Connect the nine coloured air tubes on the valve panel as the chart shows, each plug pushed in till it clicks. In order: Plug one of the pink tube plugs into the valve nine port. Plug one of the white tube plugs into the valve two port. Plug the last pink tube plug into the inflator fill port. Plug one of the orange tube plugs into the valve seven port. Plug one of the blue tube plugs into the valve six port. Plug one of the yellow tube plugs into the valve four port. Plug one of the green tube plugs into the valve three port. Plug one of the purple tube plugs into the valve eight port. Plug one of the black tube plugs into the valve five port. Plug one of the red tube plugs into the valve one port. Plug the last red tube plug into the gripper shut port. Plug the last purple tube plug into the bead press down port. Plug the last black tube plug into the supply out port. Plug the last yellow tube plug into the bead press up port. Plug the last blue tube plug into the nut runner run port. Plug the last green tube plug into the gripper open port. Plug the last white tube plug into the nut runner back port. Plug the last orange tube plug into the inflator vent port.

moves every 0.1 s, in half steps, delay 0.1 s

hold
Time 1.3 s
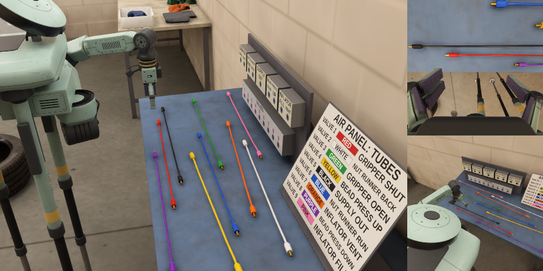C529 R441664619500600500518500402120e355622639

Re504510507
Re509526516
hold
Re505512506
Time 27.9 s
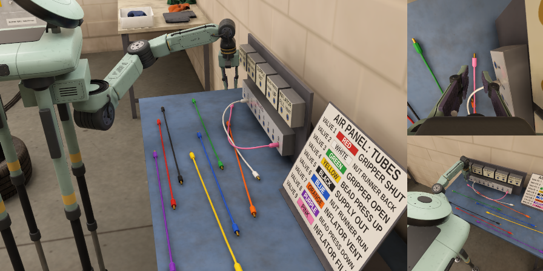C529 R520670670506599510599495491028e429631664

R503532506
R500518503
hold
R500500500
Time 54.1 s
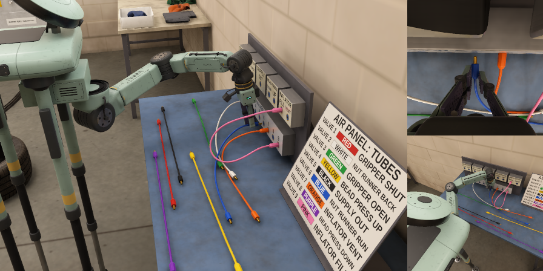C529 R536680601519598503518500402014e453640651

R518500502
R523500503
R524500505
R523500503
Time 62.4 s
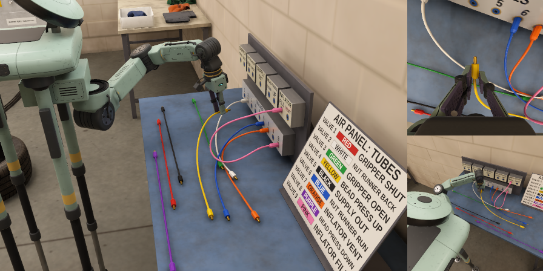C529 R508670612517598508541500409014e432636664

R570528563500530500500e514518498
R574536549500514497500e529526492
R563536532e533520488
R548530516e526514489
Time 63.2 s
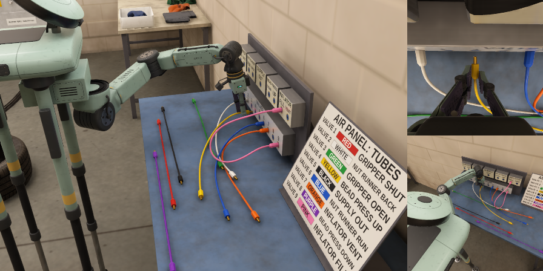C529 R529680628519598503518500402014e437641662

hold
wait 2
R501498499
hold
hold
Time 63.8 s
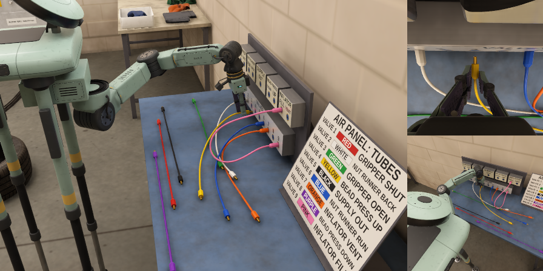C529 R529680628519598503518500402014e437641662

hold
R503502503
R507502504
R508502503
R510500502
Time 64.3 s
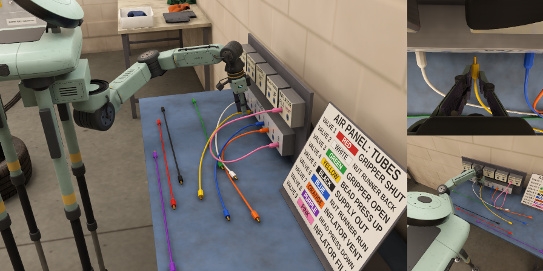C529 R530680628519598503518500402014e438641662

R513500502
R516500502
R517500503
R521500505
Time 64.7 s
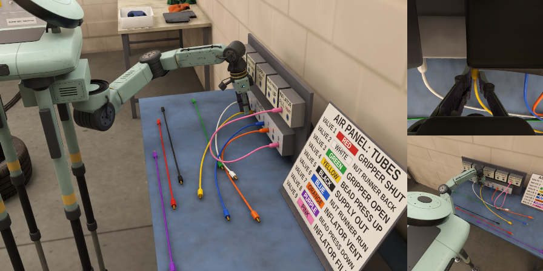C529 R533680629519598503518500402014e440641661

R525502504
R524502505
R520502503
hold
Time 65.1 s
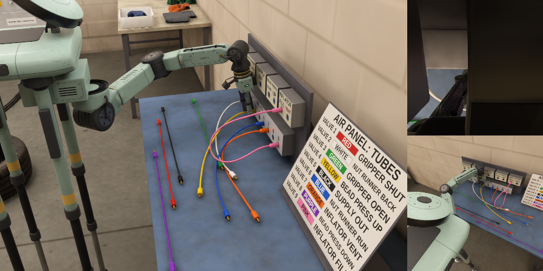C529 R536680629519598503518500402014e443641659

R506502500501500499500
R499500499
R496500498
hold
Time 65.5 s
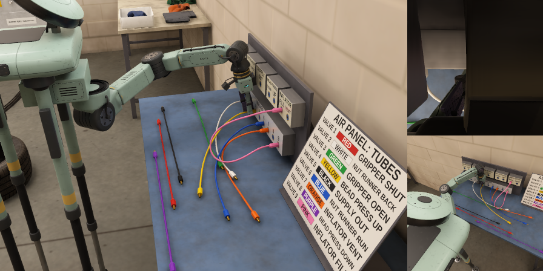C529 R536680629519598504518500402014e442642659

hold
hold
R499500499499502501514
hold
hold
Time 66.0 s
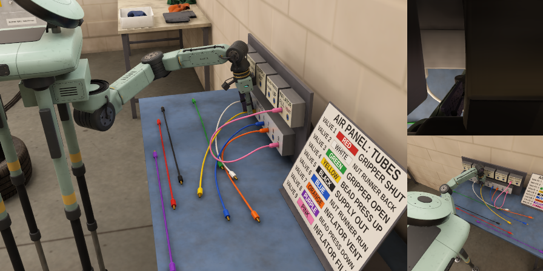C529 R536680629520598504518500402014e442642660

hold
hold
hold
R493490501
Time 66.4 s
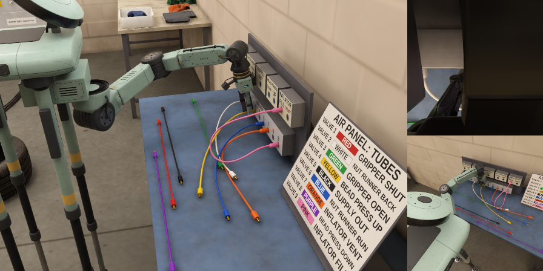C529 R536680629519598503517500402028e442642660

R483470502e487480504
R464452515500498500500e470472512
R444446534500496500500e451472521
R433456552500486500500e436478528
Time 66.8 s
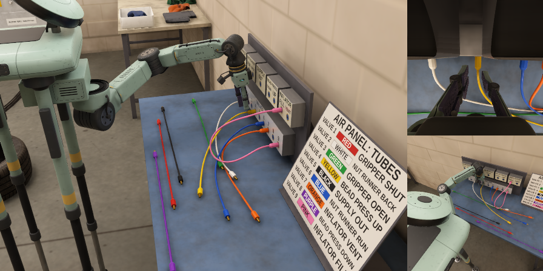C529 R530673631519598504518500402028e439638661

R432470562500470500500
R440484562500456500500
R447494558499448501500
R452498557500442503500e453484511
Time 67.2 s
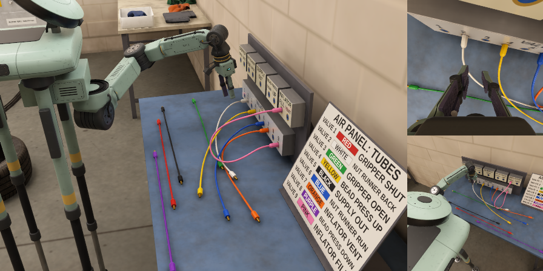C529 R516667644519598508542500409028e425635667

R453498555501440501500e456482509
R453498555500440500500e457484507
R453500552500442500500
R453498552501444501500
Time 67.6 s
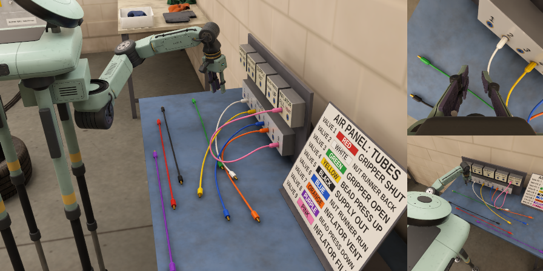C529 R506667656513598515577499437028e415632669

R453498552501444501500
R453498552500442500500e466488502
R453500552500440500500e466484499
R450500555501442501500e469486499
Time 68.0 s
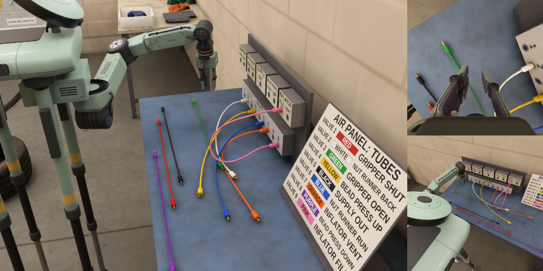C529 R496667668506598519597499475028e407630670

R449502557501446501500e467492500
R449508559500456500500e462500503
R447518561500468500500e456508506
R455530551500480500500e460516507
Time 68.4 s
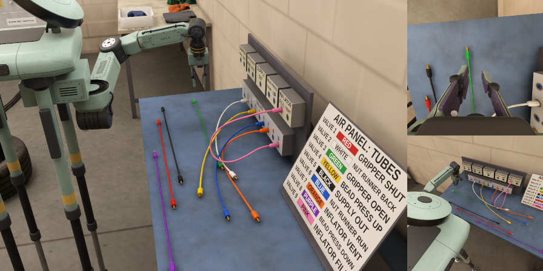C529 R485668680498598520599499512028e399628670

R471538533e471520508
R488532514
R497516503
hold
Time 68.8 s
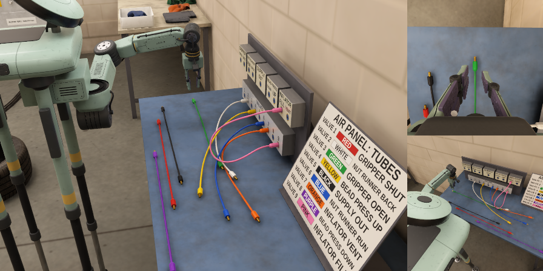C529 R479674686497598520598499518028e392632672

hold
R501528501
R501560501501500501500
R500574500501498501500e498530507
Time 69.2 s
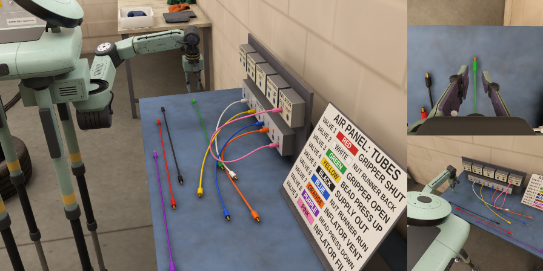C529 R479679686497598520598500518028e392633672

R501568499e497526506
R500548500
R500530500
R500518500
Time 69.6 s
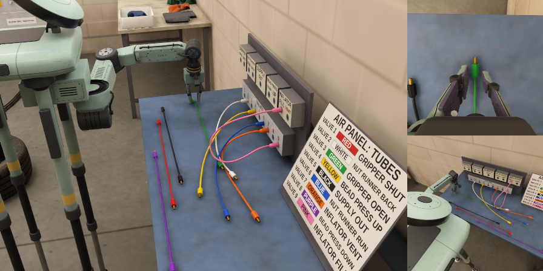C529 R479692686496598521598500519028e392640673

R500510500
hold
R500502500500500500472
hold
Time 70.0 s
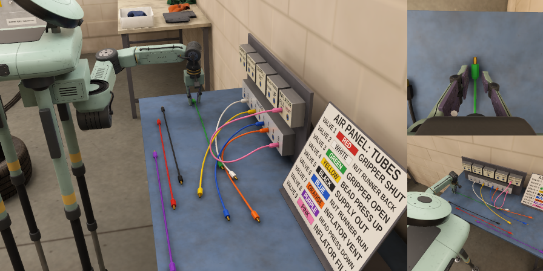C529 R479693686496598521598500519028e392641674

hold
hold
hold
hold
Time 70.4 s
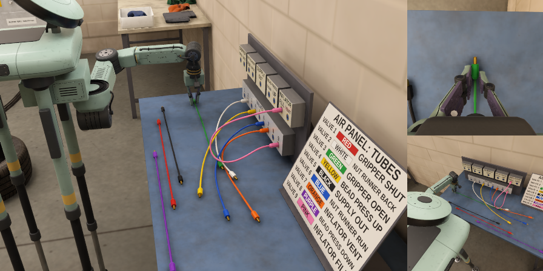C529 R479693686496598521598500519015e392641674

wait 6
R500502500
hold
hold
R500476500
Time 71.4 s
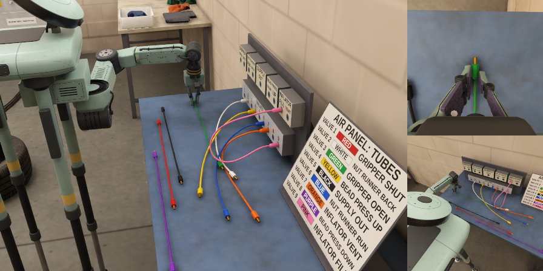C529 R479693686496598521598500519014e392641674

R502448496500502500500
R505420482500506500500e507458490
R507408463500514500500e510450488
R512422442499530501500e509460489
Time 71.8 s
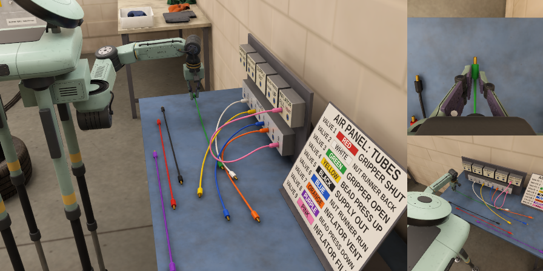C529 R480683685497598521599500517014e392636673

R515446425499546501500
R517470418499554501500
R517484418499558501500
R515494420497560500500e510506502
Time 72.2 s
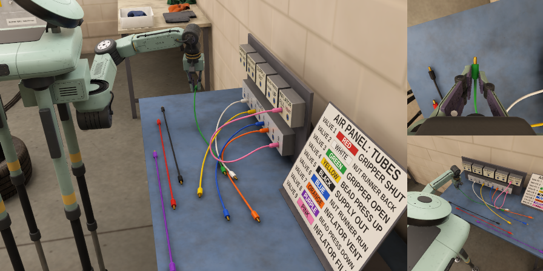C529 R483671670503598521599500486014e394631671

R515500420497560500500e510506502
R519500419499560499500
R525500422499558499500
R533502427499558501500
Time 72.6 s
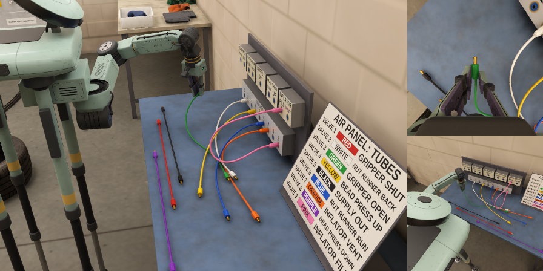C529 R486670652512598517583500444014e397633672

R542502433499560501500e551512499
R557500452499558501500e557512496
R573500472499558499500e567516492
R588508494499554499500e568520491
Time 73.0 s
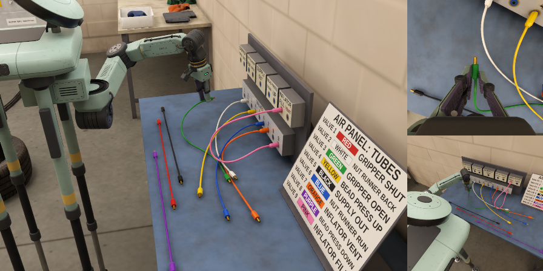C529 R495670639517598511551500414014e408635671

R596516511499546499500e570520486
R599530517500530500500e571520482
R593540517501514499500e567522481
R573540513e553518483
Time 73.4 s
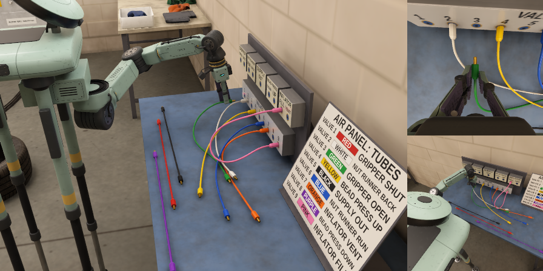C529 R515673639518598503520499402014e423640668

R549532511
R524516508
R508506503
hold
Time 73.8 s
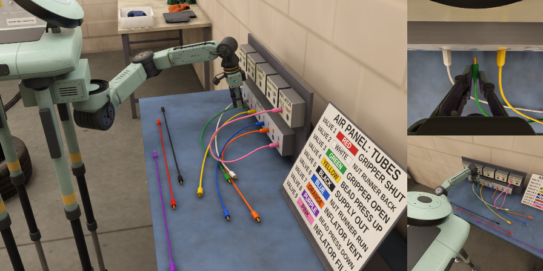C529 R527680641519598503518500402014e432643666

R499500501500500500500
hold
hold
R503500503
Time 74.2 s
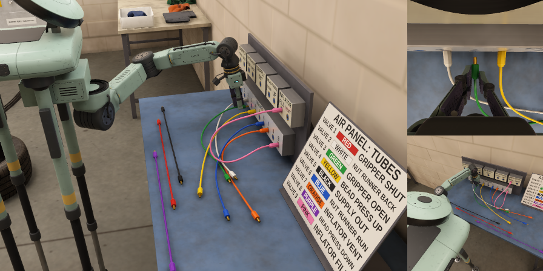C529 R527680641519598503518500402014e432643666

R507500504501502499500
R510500505
R510498502
R513500502
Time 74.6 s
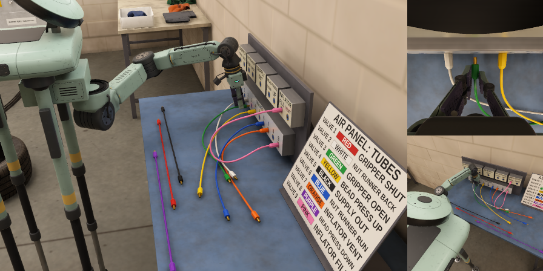C529 R528680642520598504517500401014e432643665

R514500503
R517500503
R520500503
R524500505
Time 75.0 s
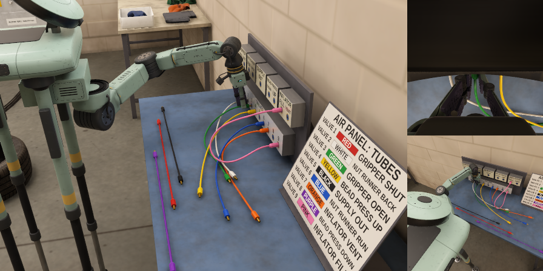C529 R531680643519598503517500401014e435643664

R524500505
hold
hold
R504500502
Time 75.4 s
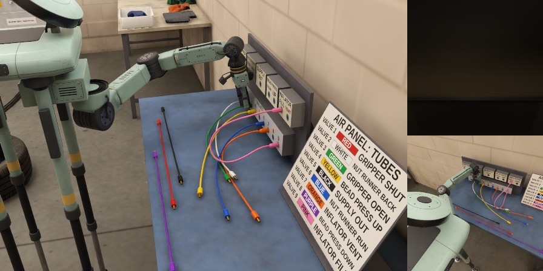C529 R534680643520598504517500402014e437643663

R497500500
hold
hold
R497498500
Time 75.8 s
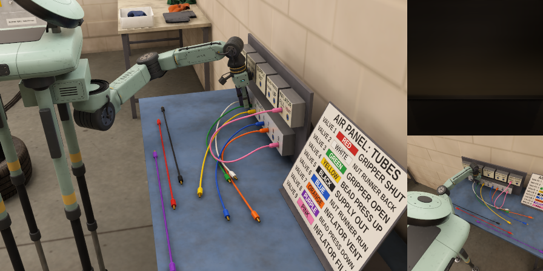C529 R533680643520598504517500401014e437643663

hold
R497498500499500501514
hold
hold
hold
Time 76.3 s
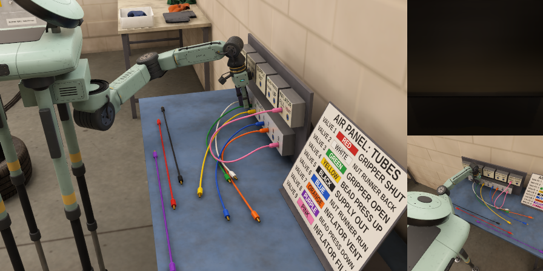C529 R533680643520598503517500402022e437643663

hold
hold
R497492500e494486500
R492474497e492480500
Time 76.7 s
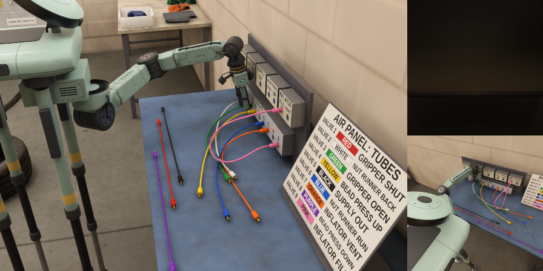C529 R533680643519598503517500401028e437643663

R482454495e487478501
R470440495e483472502
R455442493e471472508
R441458490e459480514
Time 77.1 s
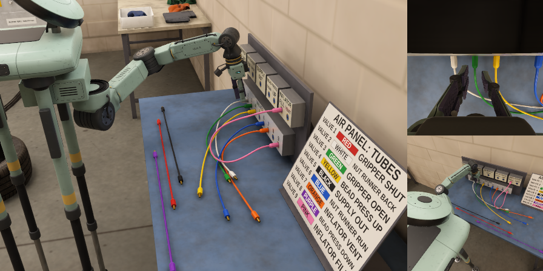C529 R528669642520598503517500401028e434638663

R442476488
R454492492
R468500495
hold
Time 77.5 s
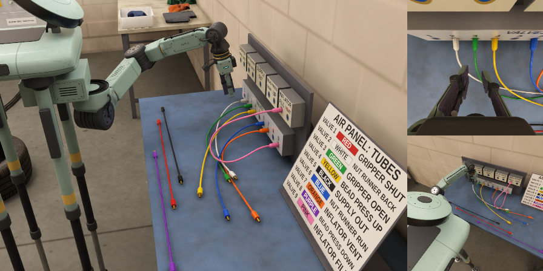C529 R517665640520598504517500401028e425636667

hold
hold
B500502500
B500508498
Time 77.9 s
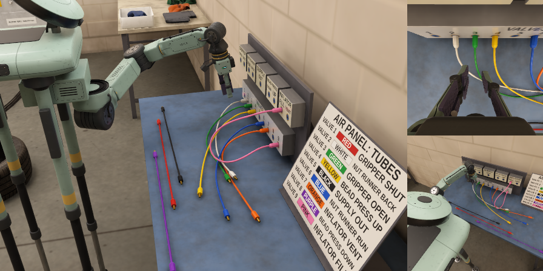C529 R516665640520598503517500401028e424636667

B500514497
B500515497
hold
hold
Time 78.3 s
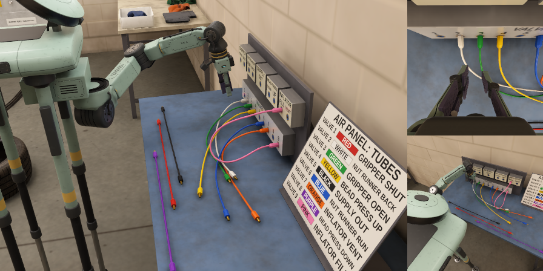C529 R515665644519598503517500401028e424636671

hold
hold
hold
hold
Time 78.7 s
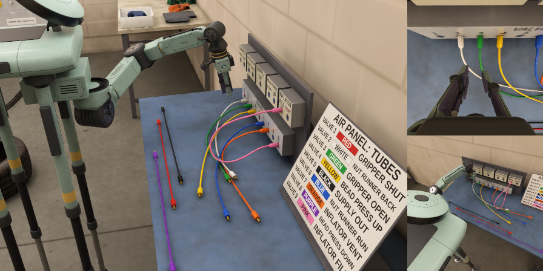C529 R515665644519598503516500401028e424636671

hold
R485500484500504500500
R468500467500512500500
R459500456500526500500
R455500452500542500500
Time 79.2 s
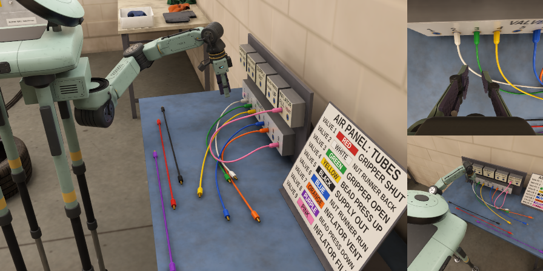C529 R512665640520598502513500401028e422637672

R456502453500556500500e474500508
R460502458499562501500e470488506
R464500462499566501500e486504505
R470500465499568501500e500522506
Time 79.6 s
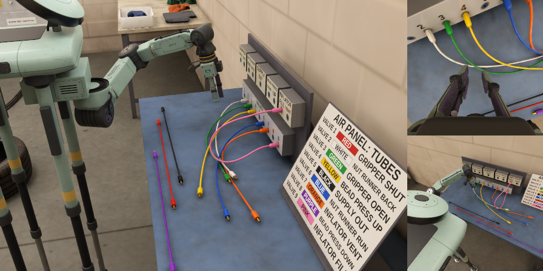C529 R503665630520598495475500403028e417637674

R473502468499570501500e497508503
R473500471500568500500e493496501
R471500472500570500500e496500501
R473500471499570501500e499492499
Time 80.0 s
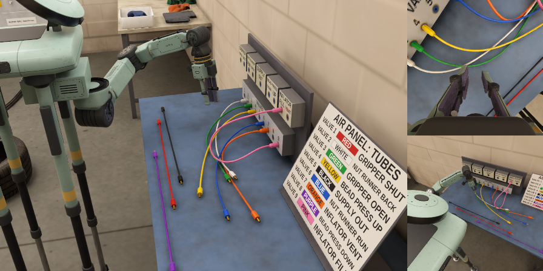C529 R497665623515598486430500428028e416639675

R474502472499568501500e506496497
R474500472500568500500e507492496
R473500471500570500500e507490496
R473500471500568500500e507482493
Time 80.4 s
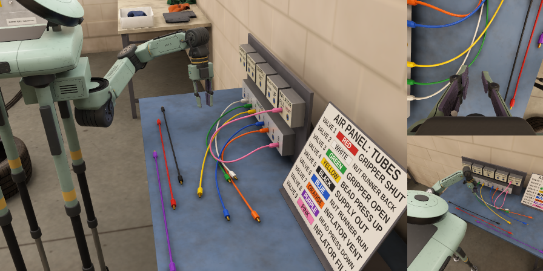C529 R491665617506598481404500472028e416638675

R474500472499570501500e507482493
R472500474499570501500e510480490
R471500472500570500500e513482490
R472500474500568500500e520494492
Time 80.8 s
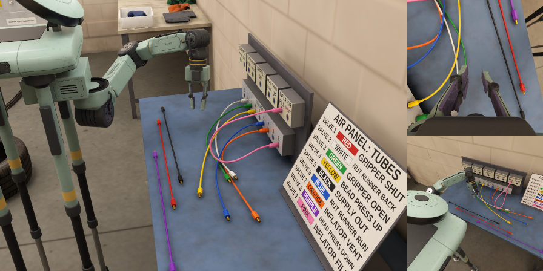C529 R485665611495598480403500524028e418634673

R474500472500568500500e517484489
R474502472499568501500e520488489
R472500474500570500500e519484488
R474500475500568500500e519484488
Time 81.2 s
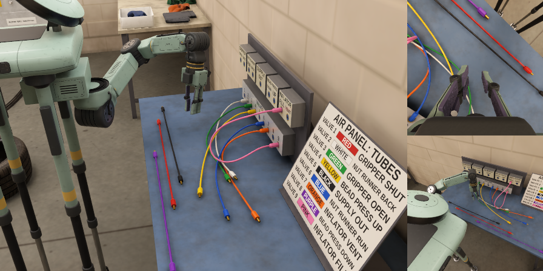C529 R479666605486598486428500569028e422631671

R474500472500568500500e527496488
R474502472499568501500e526492487
R474502475499568501500e519484485
R472500474500570500500e527494485
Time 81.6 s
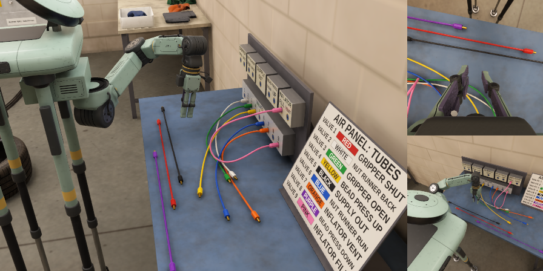C529 R473666599481598494471500596028e427629668

R474500472500568500500e526490484
R475500474500568500500e520482481
R475500474500568500500e526494484
R475500474499568501500e537512484
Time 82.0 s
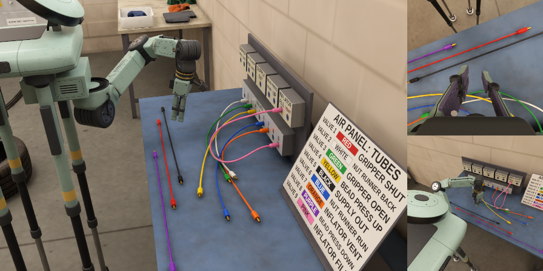C529 R467666594481598505523500597028e431626665

R474502472500570503500e543516481
R473502471501568501500e539512483
R471500469500566500500e523486478
R468500467499566501500e522484477
